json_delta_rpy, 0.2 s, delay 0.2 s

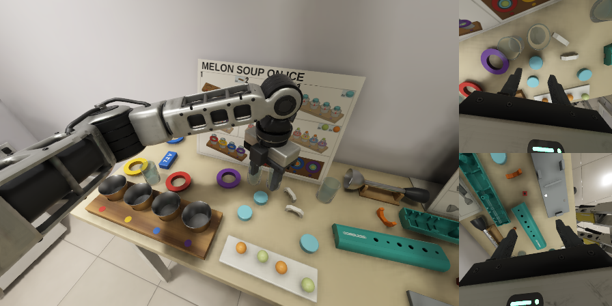R 293 -362 162, 0 0 -100, -96 27 0, 79. L 426 -18 95, -1 0 -100, -65 -76 0, 53. Base. Head 10 42. Camera 122 15 440, 73 13 -67, 17 -98 0

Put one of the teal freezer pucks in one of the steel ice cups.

{"left": {"position": {"x": -0.6, "y": -1.1, "z": -29.7}, "rotation": {"roll": -0.2, "pitch": -0.2, "yaw": 0.0}}}
